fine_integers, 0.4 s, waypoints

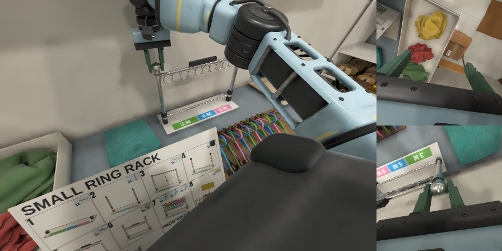R 666 -266 299, 1 0 -100, 29 96 0, 32. L 314 443 461, 0 0 -100, 0 100 0, 110. Base. Head -37 47. Camera 188 -48 539, 54 -41 -73, -61 -80 0
66585,-26571,29942,4625,30925,17,3189,31414,44315,46131,-5,31382,12,11000,0,0,0,-6510,8188

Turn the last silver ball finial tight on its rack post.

66650,-26565,29831,17528,25905,136,2884,31439,44326,46131,-5,31383,11,11000,-13,-21,3,-6507,8188
